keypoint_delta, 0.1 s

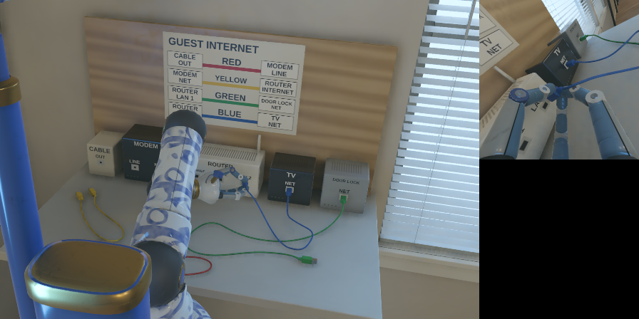R 46 770 1288, 90 14 40, 4 91 -41, 6, tips 0 -15 146, 7 7 144, -3 8 143. Base. Camera 848, 2 47 88, 100 -4 0

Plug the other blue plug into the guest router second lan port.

R497504505502502496502494500t500520489i483488487m515486487
